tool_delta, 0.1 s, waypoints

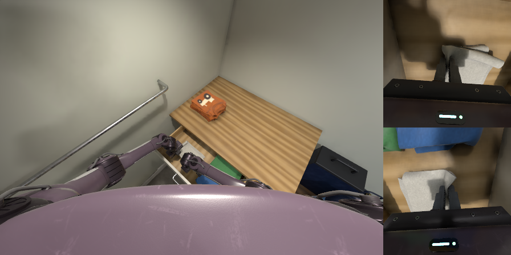R 0 884 237, 11 99 12, -67 16 -72, 7. L -101 884 333, 11 99 11, 67 -16 72, 6. Base. Head 0 58. Camera 1235, 0 85 53, 100 0 0

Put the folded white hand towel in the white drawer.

R500500498501500500519 L500499498499500500520 B500500500 E500498
